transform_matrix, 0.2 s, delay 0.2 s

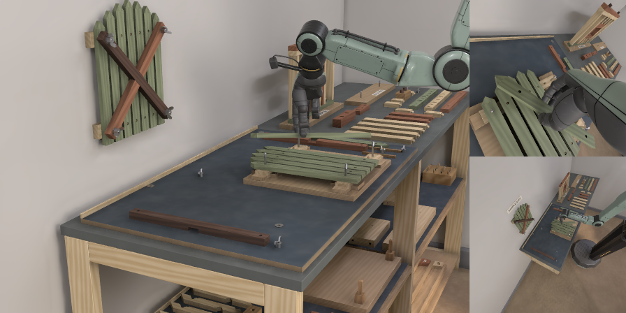R 553 41 132, -10 20 -97, 40 -89 -22, 24, tips 19 33 149, 31 76 150, 8 76 150, -13 51 68. Base. Camera -33 1626 580, 43 -86 -29, -90 -44 -2
matrix: 0.912 0.398 -0.098 0.553 0.410 -0.890 0.202 0.041 -0.007 -0.224 -0.974 0.132; gripper: 0.024; thumb: 0.019 0.033 0.149; index: 0.031 0.076 0.150; middle: 0.008 0.076 0.150; ring: -0.013 0.051 0.068
base: 0.000 0.000 0.000

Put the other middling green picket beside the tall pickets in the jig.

matrix: 1.000 -0.002 -0.013 0.543 0.002 -0.967 0.257 -0.017 -0.013 -0.257 -0.966 0.106; gripper: 0.009; thumb: 0.021 0.053 0.143; index: 0.030 0.068 0.148; middle: 0.007 0.066 0.146; ring: -0.013 0.051 0.067
